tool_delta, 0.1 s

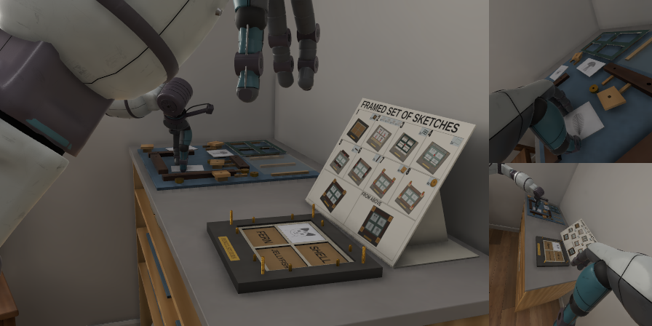R 31 47 566, 0 100 0, 38 0 93, 119, tips 21 -14 152, 30 130 154, 6 130 155. L -192 398 1609, 0 100 0, 15 0 -99, 57, tips 21 -19 153, 30 -97 155, 6 -97 155. Base. Camera 427, 0 24 97, 100 0 0

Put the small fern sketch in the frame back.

R500500500t500500500i500500500m500500500 L500500502500500500480t500495500i500505500m500505500 B500500500
